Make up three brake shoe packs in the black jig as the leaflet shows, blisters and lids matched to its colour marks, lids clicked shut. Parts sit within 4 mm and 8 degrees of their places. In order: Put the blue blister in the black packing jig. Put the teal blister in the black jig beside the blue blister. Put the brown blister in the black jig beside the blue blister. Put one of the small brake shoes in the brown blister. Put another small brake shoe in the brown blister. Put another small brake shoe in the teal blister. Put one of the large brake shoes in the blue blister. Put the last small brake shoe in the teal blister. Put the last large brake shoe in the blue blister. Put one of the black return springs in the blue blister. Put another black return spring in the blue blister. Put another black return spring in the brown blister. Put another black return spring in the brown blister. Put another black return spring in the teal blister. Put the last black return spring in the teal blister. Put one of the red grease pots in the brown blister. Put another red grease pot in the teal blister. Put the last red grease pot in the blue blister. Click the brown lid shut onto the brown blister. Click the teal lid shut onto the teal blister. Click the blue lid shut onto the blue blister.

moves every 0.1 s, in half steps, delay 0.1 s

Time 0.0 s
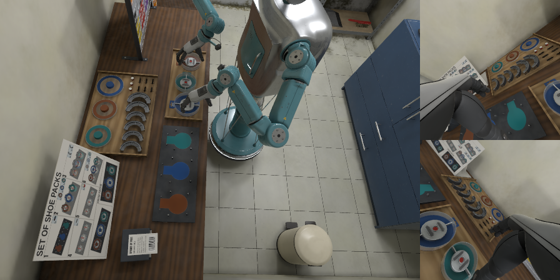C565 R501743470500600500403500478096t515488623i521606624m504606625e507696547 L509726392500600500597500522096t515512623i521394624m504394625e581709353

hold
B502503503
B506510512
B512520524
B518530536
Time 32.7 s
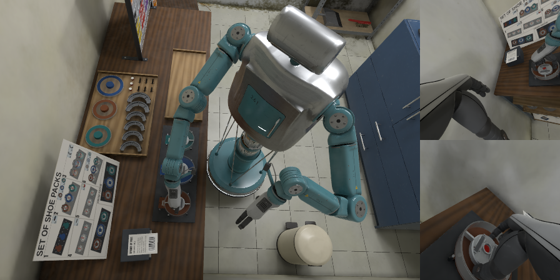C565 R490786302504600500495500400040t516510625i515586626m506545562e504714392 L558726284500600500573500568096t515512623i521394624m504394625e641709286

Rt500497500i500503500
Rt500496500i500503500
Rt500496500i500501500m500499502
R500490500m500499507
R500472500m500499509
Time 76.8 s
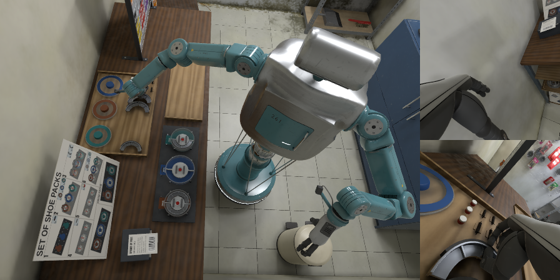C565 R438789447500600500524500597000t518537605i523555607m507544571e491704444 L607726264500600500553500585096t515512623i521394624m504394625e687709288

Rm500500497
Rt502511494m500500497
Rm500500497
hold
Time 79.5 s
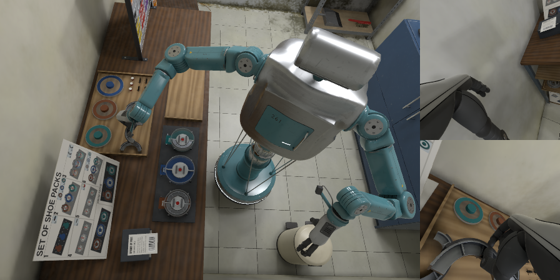C565 R431768384506600500411505545000t518537606i519555608m507545563e488704435 L607726264500600500553500585096t515512623i521394624m504394625e687709288

R549502397499422496500
R557502401499422496500
R568504405499424496500
R578506408499424496500
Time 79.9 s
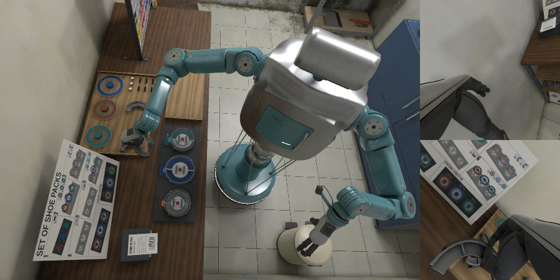C565 R443769360508600504402509481000t518537606i519555608m507545563e488708431 L607726264500600500553500585096t515512623i521394624m504394625e687709288

R587508416500424497500
R594512426503426498500
R599512429503428498500e500512474
R602512432502430496500
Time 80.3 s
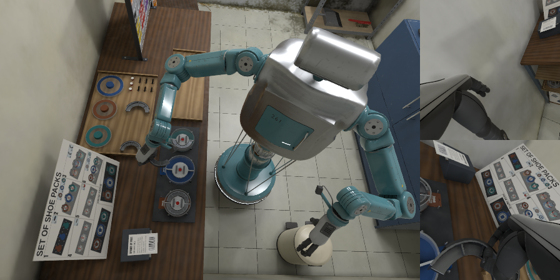C565 R460771344506599510423511437000t518537606i519555608m507545563e488710427 L607726264500600500553500585096t515512623i521394624m504394625e687709288

R600514436502434496500
R594512441500438497500
R569508455502454499500
R543504471502470499500
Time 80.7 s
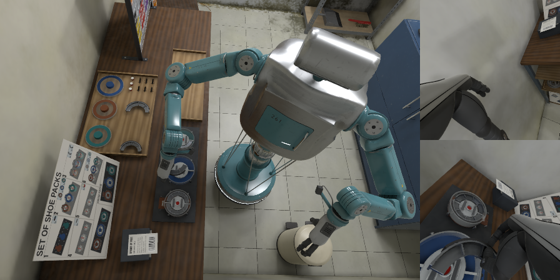C565 R481773331502599513463513408000t518537606i519555608m507545563e489714419 L607726264500600500553500585096t515512623i521394624m504394625e687709288

R520504487
R506500498499496498500
hold
hold
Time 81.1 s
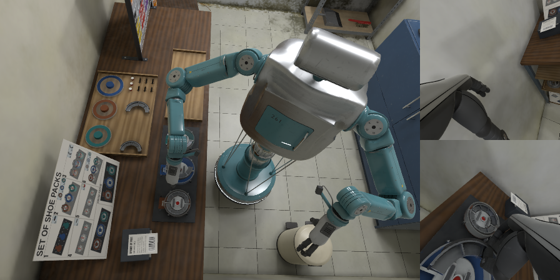C565 R487774327500599514476514404000t518537606i519555608m507545563e490716416 L607726264500600500553500585096t515512623i521394624m504394625e687709288

R501516504500500497500
R502532509
R502540509503502498500
R500538503506502498500
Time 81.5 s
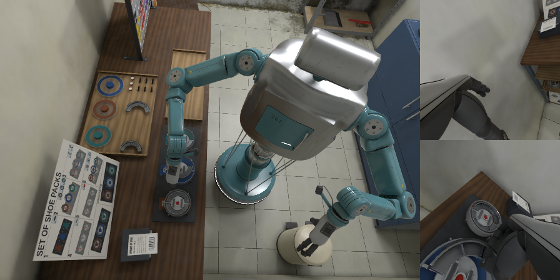C565 R487777328502599514476514404000t518537606i519555608m507545563e490717417 L607726264500600500553500585096t515512623i521394624m504394625e687709288

R501524494
R501510489498500501500
R499502486490500503500
R498502488483500501500
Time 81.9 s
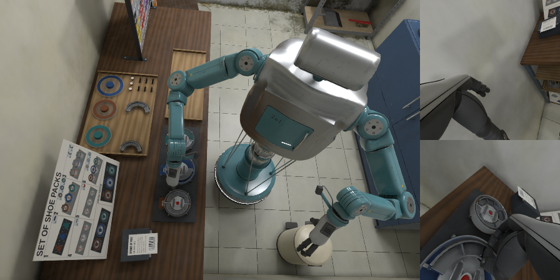C565 R487783327502599516475516404000t518537606i519555608m507545563e492719415 L607726264500600500553500585096t515512623i521394624m504394625e687709288

R500504497472500500500
R499504506466500502500
R501502507476500501500
hold
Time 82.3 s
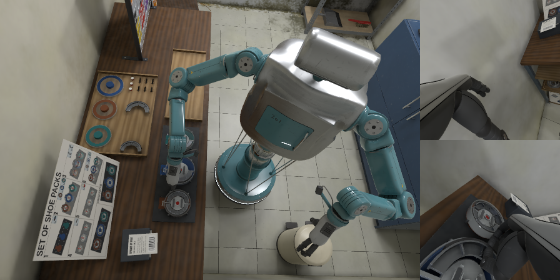C565 R487784326501600495475495403000t518537606i519555608m507545563e493720423 L607726264500600500553500585096t515512623i521394624m504394625e687709288

hold
R500500500500500500500
R500500500
Rt502509496i502491494
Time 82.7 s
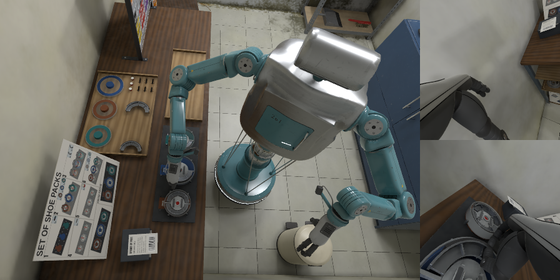C565 R487784326501600493475493403000t518537606i519555608m507545563e493720423 L607726264500600500553500585096t515512623i521394624m504394625e687709288

Rt501503499i501497498
Rt500499500i500501500
hold
R500500500t499498500i499502500
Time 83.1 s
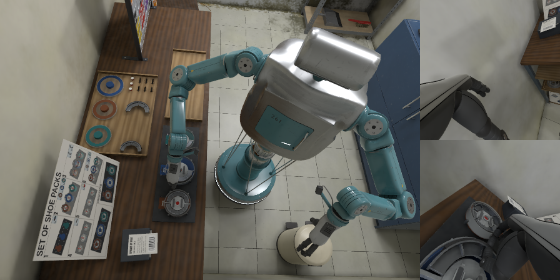C565 R487784326501600493475493403000t518536606i520555608m507545563e493720423 L607726264500600500553500585096t515512623i521394624m504394625e687709288

Rt500498500i499503500
Rt500496501i499506500m500499505
Rt500497500m500499506
Rm500500506
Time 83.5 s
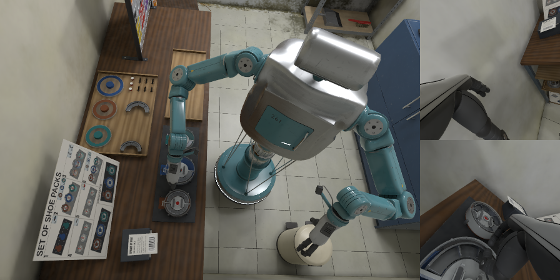C565 R487784326501600493475493403003t518534606i518559608m507545564e493720423 L607726264500600500553500585096t515512623i521394624m504394625e687709288

Rm500500506
Rm500500505
Rm500499504
hold
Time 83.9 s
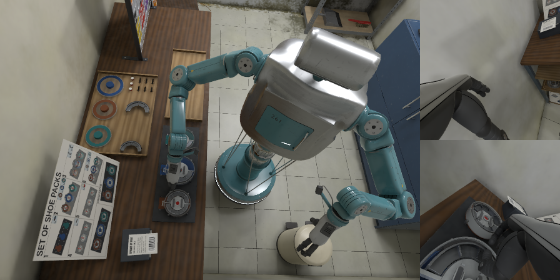C565 R487784326501600493475493403006t518532606i518562608m507544572e493720423 L607726264500600500553500585096t515512623i521394624m504394625e687709288

hold
R500482500
R500458500
R500424500
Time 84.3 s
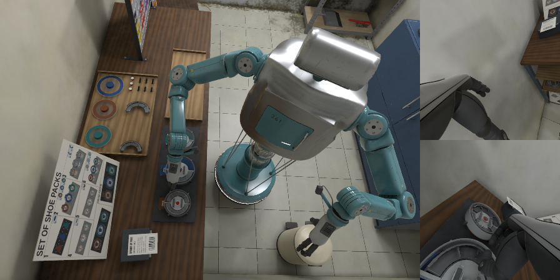C565 R487781326501600493475493403005t518532606i518562608m507543574e493720423 L607726264500600500553500585096t515512623i521394624m504394625e687709288

R500402500
R500416500
R500444500
R500472500
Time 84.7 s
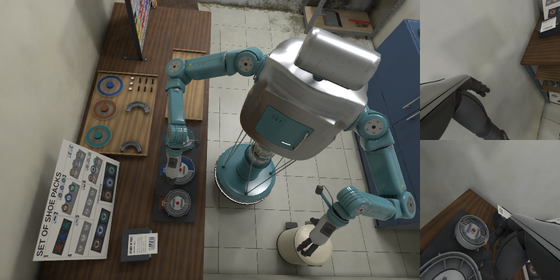C565 R487764326501600492475493403005t518532606i518562608m507543574e489713425 L607726264500600500553500585096t515512623i521394624m504394625e687709288

hold
hold
hold
R497500500
R488498502501500502500
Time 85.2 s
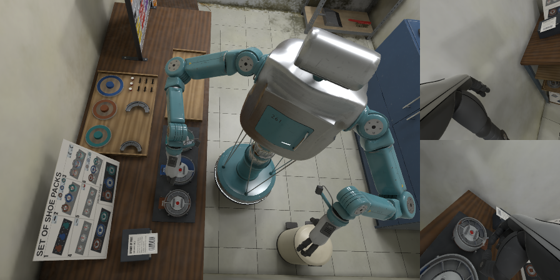C565 R487762326501600493475493403005t518532606i518562608m507543574e489712425 L607726264500600500553500585096t515512623i521394624m504394625e687709288

R471494505502502503500
R452490510502502506500e502502503
R435488518505504509500e507510505
R423486528508504507500e506510508
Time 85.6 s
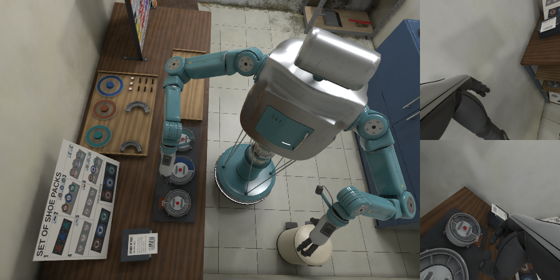C565 R479760327498600494474494404005t518532606i518562608m507543574e488711426 L607726264500600500553500585096t515512623i521394624m504394625e687709288

R411482540508504507500e507510509
R406482552509504505500e510512513
R406484565511504504500e508512514
R410486576508502501500e510512515
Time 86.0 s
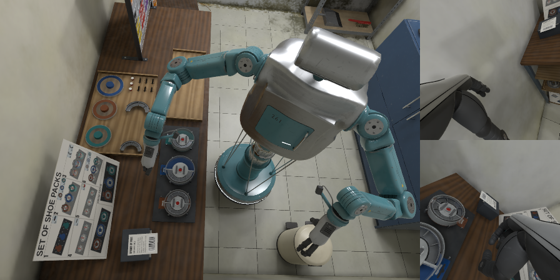C565 R457756339494600502471500404005t518532606i518562608m507543574e490714429 L607726264500600500553500585096t515512623i521394624m504394625e687709288

R416488584506500498500e512512518
R427490591505498496500e512510518
R440492591502496496500e511510520
R450494585499496496500e509508518
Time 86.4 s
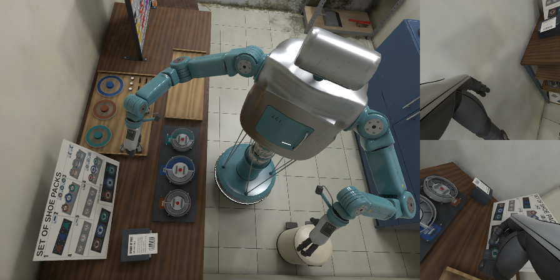C565 R443754356496600504472503404005t518532606i518562608m507543574e492716432 L607726264500600500553500585096t515512623i521394624m504394625e687709288

R462496578496496495500e510508515
R472498568496496495500e508506514
R479498555498496497500e506504511
R487498538499498498500e503502508
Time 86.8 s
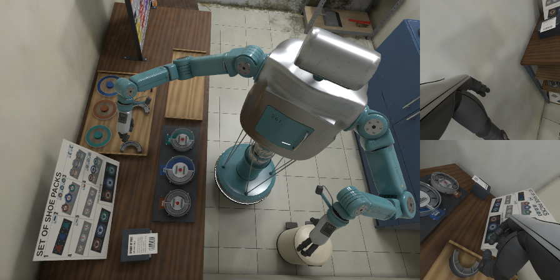C565 R435753373500600501476500403005t518532606i518562608m507543574e495718436 L607726264500600500553500585096t515512623i521394624m504394625e687709288

R493500521
R498502507500500500500
hold
hold
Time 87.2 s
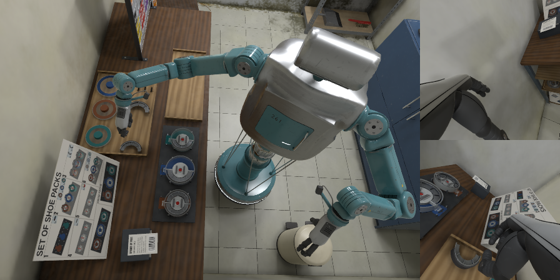C565 R434753375500600500476500403005t518532606i518562608m507543574e495718437 L607726264500600500553500585096t515512623i521394624m504394625e687709288

hold
hold
R502498499
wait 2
R500502500i500501500
R500512500t500499500
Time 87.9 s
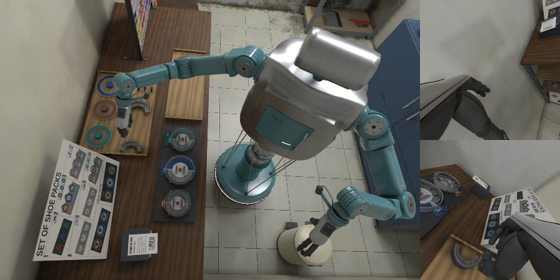C565 R434753375500600500476500403005t518532606i518562608m507543574e495718437 L607726264500600500553500585096t515512623i521394624m504394625e687709288

R500530500
R499556498
R500578500
R500588500
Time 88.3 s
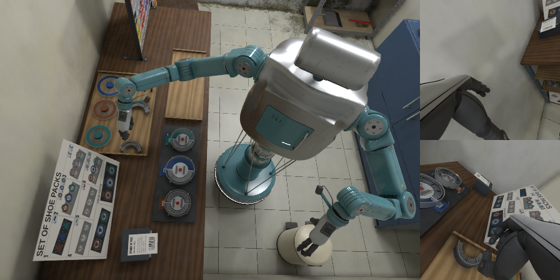C565 R434764375500600500476500403007t518531606i518563608m507543574e497722435 L607726264500600500553500585096t515512623i521394624m504394625e687709288

R500586500
R500564500
R500540500
R500518500
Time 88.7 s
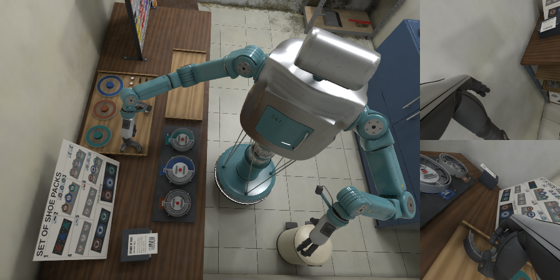C565 R434778375500600500476500403007t518531606i518563608m507543574e499726432 L607726264500600500553500585096t515512623i521394624m504394625e687709288

hold
hold
R500510500
R500520500
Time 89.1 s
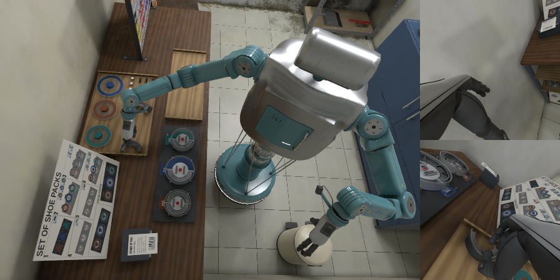C565 R434779375500600500476500403007t518531606i518563608m507543574e499726432 L607726264500600500553500585096t515512623i521394624m504394625e687709288

R500532500
R498538501
R500534500
R500524500
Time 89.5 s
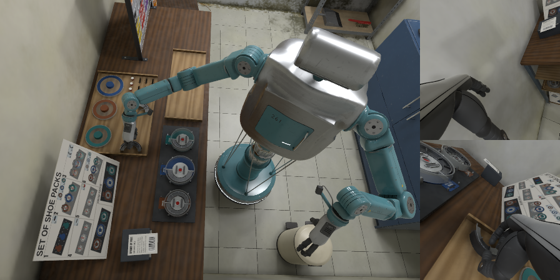C565 R434786375500600500476500403007t518531606i518563608m507543574e500728429 L607726264500600500553500585096t515512623i521394624m504394625e687709288

R500512500
hold
hold
Rt500503500i500497500
Rt500505500i500495500
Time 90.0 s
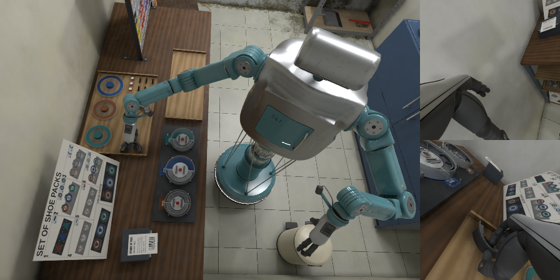C565 R434789375500600500476500403006t518531606i518563608m507543574e500728428 L607726264500600500553500585096t515512623i521394624m504394625e687709288

hold
Ri501495500
Rt500497500i501495500
Ri501495500
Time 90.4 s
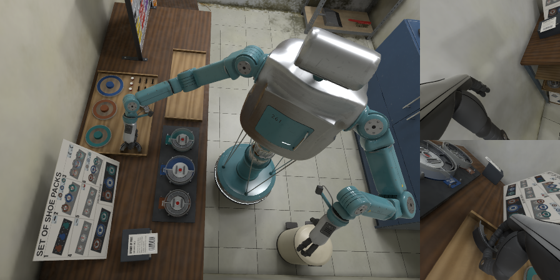C565 R434789375500600500476500403000t518535606i519557608m507543574e500728428 L607726264500600500553500585096t515512623i521394624m504394625e687709288

Ri500495500
Rt500504498i500497498
Rt501510496i501494496m500500497
Rt501513494i502491493
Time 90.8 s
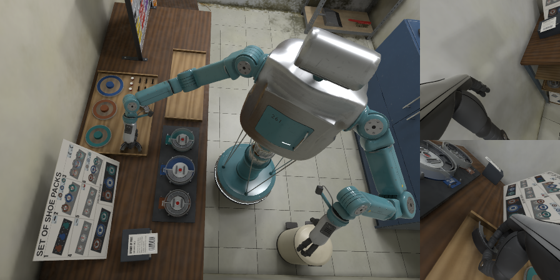C565 R434789375500600500476500403000t518534606i519553607m507543573e500728428 L607726264500600500553500585096t515512623i521394624m504394625e687709288

Rm500500497
Rt501513494i502489493m500500497
Ri502488493m500500497
Rm500500497
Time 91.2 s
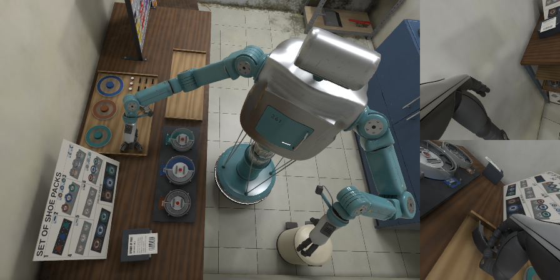C565 R434789375500600500476500403000t518535606i520553608m507543569e500728428 L607726264500600500553500585096t515512623i521394624m504394625e687709288

Rm500500497
R500502500
Rm500500497
R500500500
R500488500
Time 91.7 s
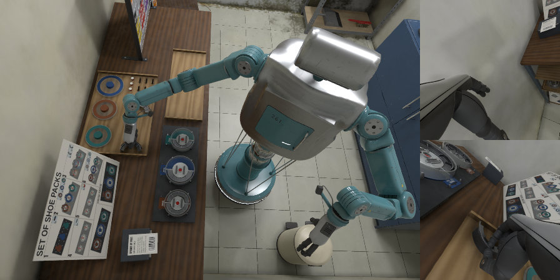C565 R434788375500600500476500403000t518535606i519553608m507543565e500728428 L607726264500600500553500585096t515512623i521394624m504394625e687709288

R500470500m500501498
R504440502
R515418506
R548430513497500500500
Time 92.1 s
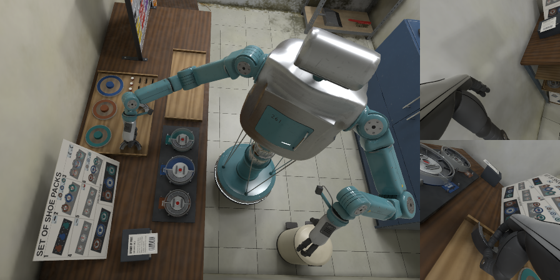C565 R434782375500600500476500403000t517536606i519553608m507544563e500727431 L607726264500600500553500585096t515512623i521394624m504394625e687709288

R585456520493500501500
R607478525492500499500
R612488529492500499500
R610494530492502499500
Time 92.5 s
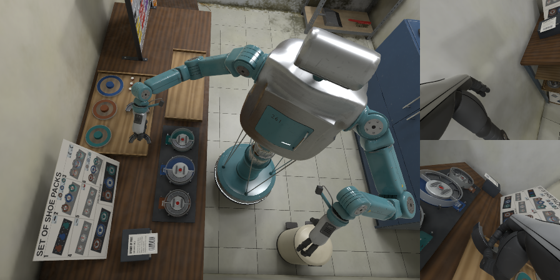C565 R450771379499600497476497403000t517536606i519553608m507544563e510729448 L607726264500600500553500585096t515512623i521394624m504394625e687709288

R609500528493502498500e598526550
R611506527493500498500
R611510527492500499500
R605514526492500499500
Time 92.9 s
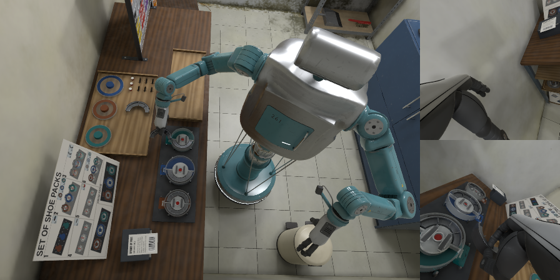C565 R474770385499600491475491403000t517536606i519553608m507544563e530734460 L607726264500600500553500585096t515512623i521394624m504394625e687709288

R593518524494500499500
R568514518496500498500
R543510509
R521504504
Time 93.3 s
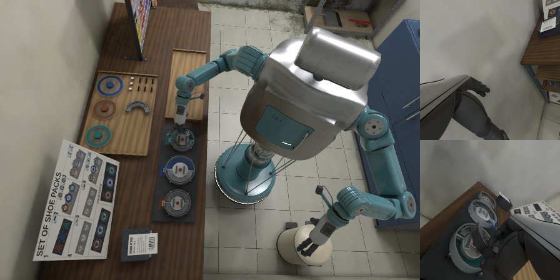C565 R493773390499599487475487404000t517536606i519553608m507544563e551734466 L608726264500600500553500585096t515512623i521394624m504394625e687709288

hold
hold
hold
R502508499489500509500
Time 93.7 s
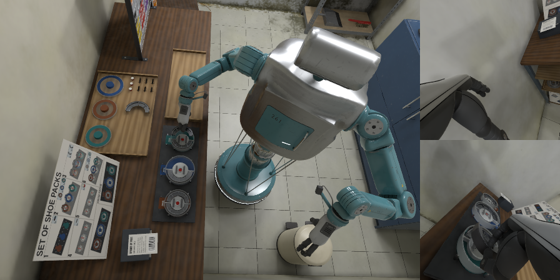C565 R496774391500599486475487404000t517536606i519553608m507544563e553733467 L607726264500600500553500585096t515512623i521394624m504394625e687709288

R503514500478502515500
R504518502475502517500
R503518500478502517500e543498496
R502530499483502511500e521494504
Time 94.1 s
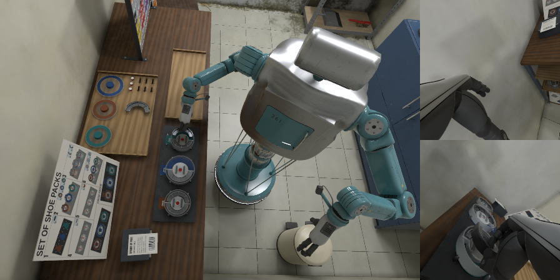C565 R496777390490595472476470407000t517536606i519553608m507544563e561734466 L607726264500600500553500585096t515512623i521394624m504394625e687709288

R500536500488502504500e508498501
R499524506
R502508512503500500500
R501502514513500500500
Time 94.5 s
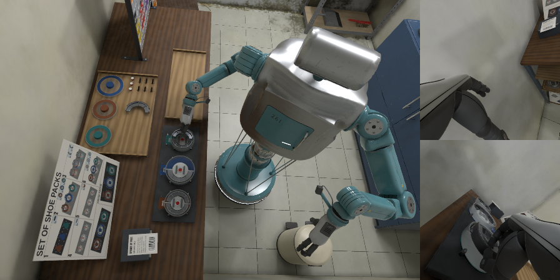C565 R496782390486593466476463410000t517536606i519553608m507544563e564733466 L607726264500600500553500585096t515512623i521394624m504394625e687709288

R502502512517500499500i503488491m500501500
R501504502527498499500
R501506494534498498500
R498504494524500499500
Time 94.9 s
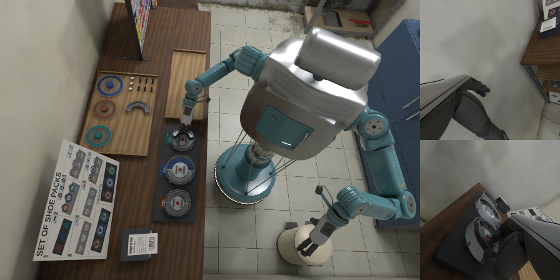C565 R496783393487597482477479405000t517536606i519553608m507545563e562732468 L607726264500600500553500585096t515512623i521394624m504394625e687709288

hold
hold
hold
hold
Rt502511495
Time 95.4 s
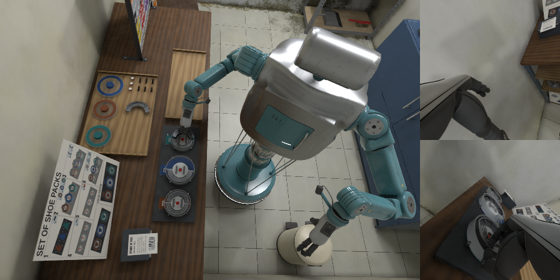C565 R496784392487599489477486404000t517536606i519553608m507545563e559733467 L607726264500600500553500585096t515512623i521394624m504394625e687709288

Rt501505498i501495497
Rt500499500i500501500
hold
Rt500498500i500502500
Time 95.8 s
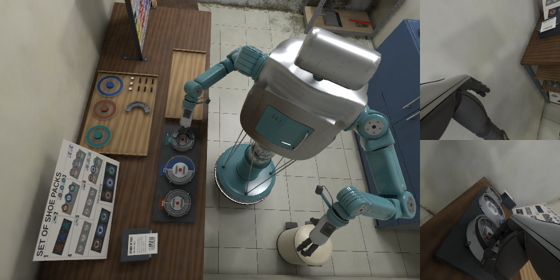C565 R496784392487598489477486404000t517535606i519554609m507545563e559733467 L607726264500600500553500585096t515512623i521394624m504394625e687709288

Rt500497501i500502500
Rt500494501i499508499m500499504
Rt500497500m500499506
Rt500498500
